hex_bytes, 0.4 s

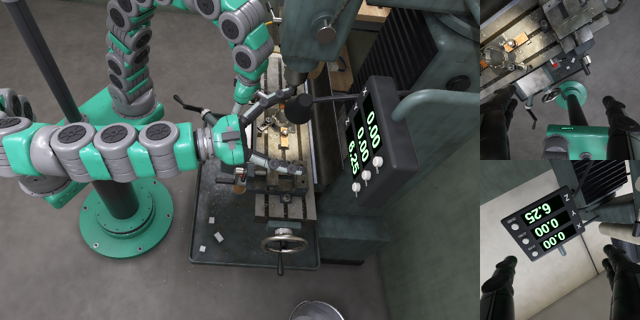R 142 482 374, 98 -10 16, -19 -41 89, 126, tips 0 -76 146, 12 74 147, -12 74 147. L 81 761 644, 0 100 0, -56 0 -83, 126, tips 0 75 145, 12 -74 147, -12 -74 147. Camera 1922, 8 84 53, 100 -9 0

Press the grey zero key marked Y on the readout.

done
